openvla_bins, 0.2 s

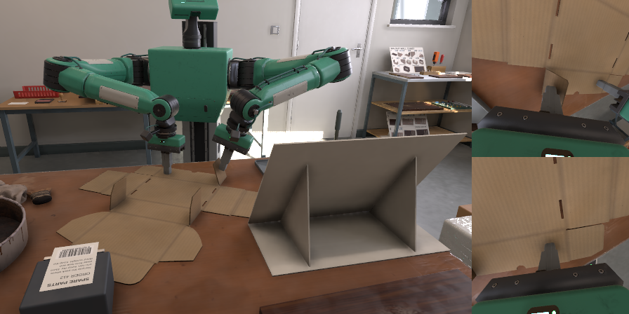R -223 43 1110, -3 93 36, -96 -13 25, 0. L -39 28 1053, -32 85 42, -91 -41 12, 0. Base. Camera 1246, 2 -93 -37

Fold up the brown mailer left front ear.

128 128 128 128 128 128 0 113 135 135 121 136 107 0 128 128 128
